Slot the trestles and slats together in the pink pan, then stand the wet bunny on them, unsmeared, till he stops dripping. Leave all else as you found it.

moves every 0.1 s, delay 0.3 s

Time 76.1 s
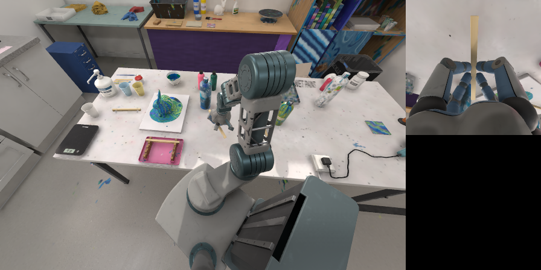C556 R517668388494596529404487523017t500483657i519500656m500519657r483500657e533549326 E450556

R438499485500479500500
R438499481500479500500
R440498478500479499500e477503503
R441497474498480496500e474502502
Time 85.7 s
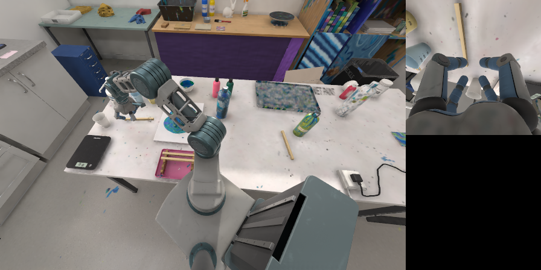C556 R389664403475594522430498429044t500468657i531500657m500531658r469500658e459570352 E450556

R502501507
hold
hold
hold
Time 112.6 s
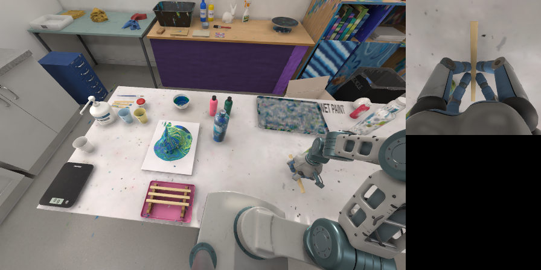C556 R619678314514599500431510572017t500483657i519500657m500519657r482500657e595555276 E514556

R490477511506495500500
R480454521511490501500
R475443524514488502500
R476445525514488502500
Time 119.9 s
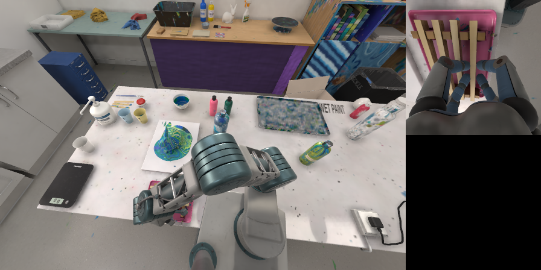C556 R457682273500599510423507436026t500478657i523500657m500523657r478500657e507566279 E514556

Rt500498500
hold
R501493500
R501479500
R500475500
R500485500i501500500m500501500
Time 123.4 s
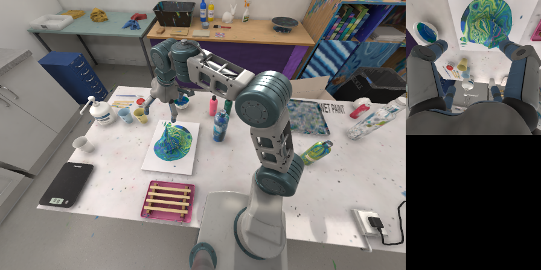C556 R456615372474594520420490441142t500419657i580500657m500580657r420500658e530556315 E514556

R499540504485500491500
R500528502489500493500
R501519501493500495500
R501510500496501498500
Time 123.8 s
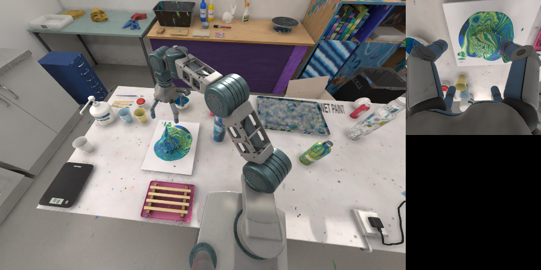C556 R456636382490600500418492443142t500419657i580500657m500580657r420500658e514570333 E514556

R502505500497501499500
hold
R499502500
hold
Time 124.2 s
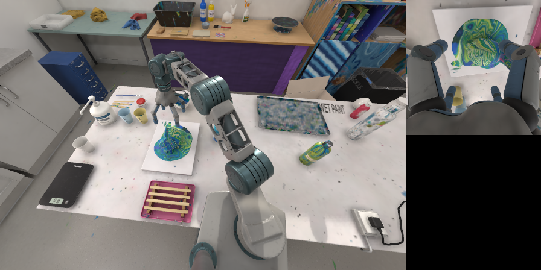C556 R456645382498599487417491444142t500419657i580500657m500580657r420500658e504575339 E514556

hold
hold
hold
hold
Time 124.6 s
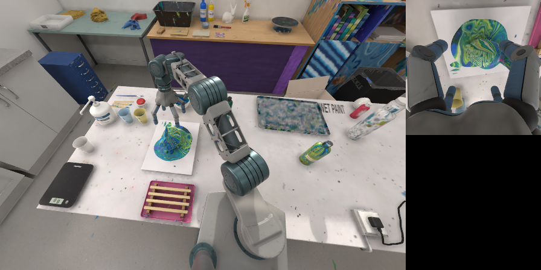C556 R456646382498599486417491445142t500419657i580500657m500580657r420500658e502575339 E514556

R499512494498500500500
R497524488495499500500
R497530486494499501500
R497529487495500501500
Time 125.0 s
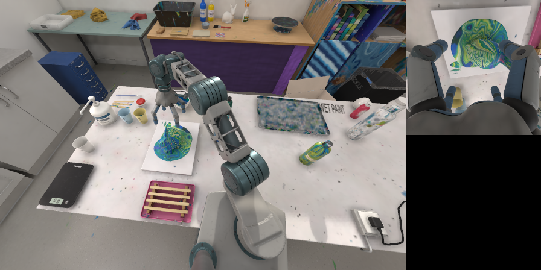C556 R456646382498599486417491445142t500419657i580500657m500580657r420500658e502575339 E514556

R499529487495500501500
R499528488495500501500
R499527489495500501500
R499525489496500500500
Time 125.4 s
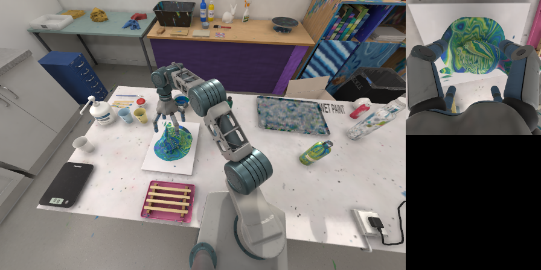C556 R454659376498598478418486445142t500419657i580500657m500580657r420500658e502579341 E514556

R499523491497500500500
R499521493
R500518495
R500516495
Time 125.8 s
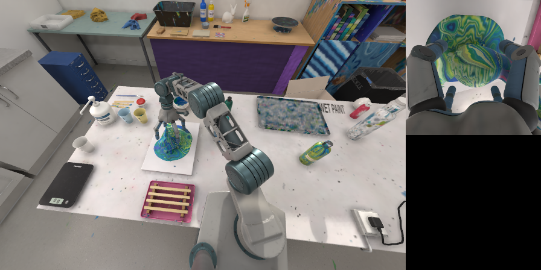C556 R454670371497596471418481446142t500419657i580500657m500580657r420500658e501583342 E514556

R499512496
R500509497
hold
hold
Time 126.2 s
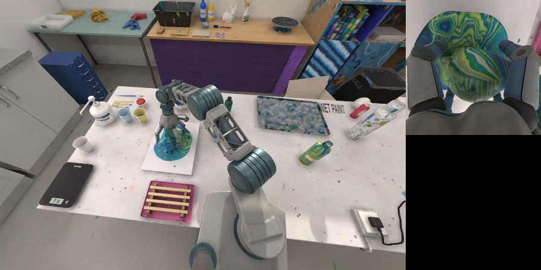C556 R453678368497596471418481446142t500419657i580500657m500580657r420500658e501586343 E514556

hold
Rt500505500i494500500m500495500r505500500
R500500500
Rt500505500m500495500r505500500
Rt500505500i494500500m500495500r505500500
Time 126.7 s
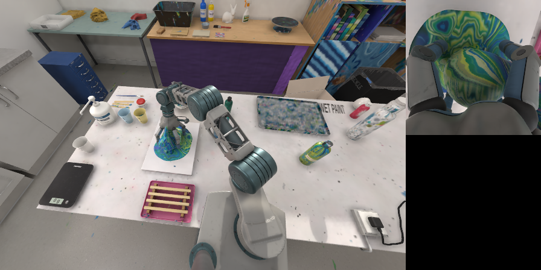C556 R453679368497596471418481446142t500419657i580500657m500580657r420500658e501586342 E514556

Rt500505500i494500500m500495500r505500500
Rt500505500i494500500m500495500r505500500
Rt500505500i494500500m500495500r505500500
Rt500505500i494500500m500495500r505500500
Rt500505500i494500500m500495500r505500500
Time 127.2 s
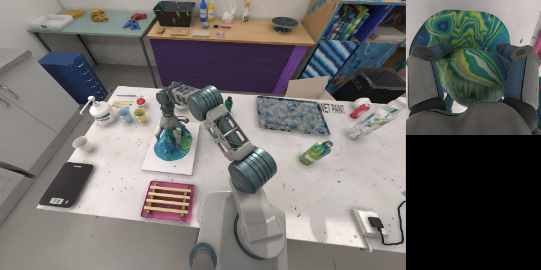C556 R453679368497596471418481446128t500427657i572500657m500574657r426500657e501586342 E514556

Rt500505500i494500500m500495500r505500500
Rt500505500i500500501m500495500r505500500
Rt500505500i501500500m500495500r505500500
Rt500505500m500495500r505500500
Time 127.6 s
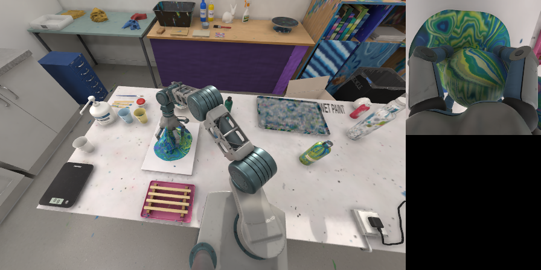C556 R453679368497596471418481446115t500434657i566500657m500567657r432500657e501586342 E514556

Rt500499500m500499500r505500500
Rt500501500i497500500m500497500r502500500
hold
Rt500502500
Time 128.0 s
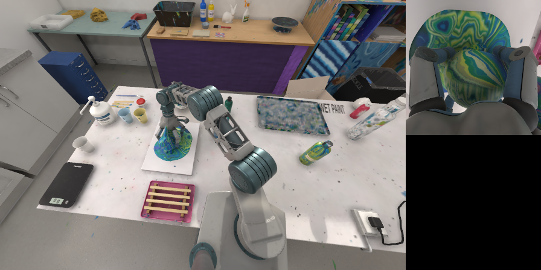C556 R453679368497596471418481446107t500438657i566500657m500564657r437500657e501586342 E514556

hold
hold
Rt500505500i492500500m500493500r507500500
Rt500510500i484500500m500485500r515500500
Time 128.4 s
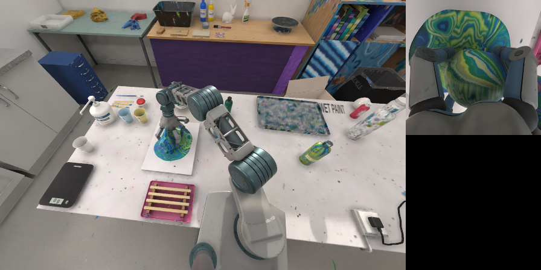C556 R453679368497596471418481446108t500437657i566500657m500564657r437500657e501586342 E514556

Rt500515499i477500499m500477498r522500498
hold
Ri478500498
hold
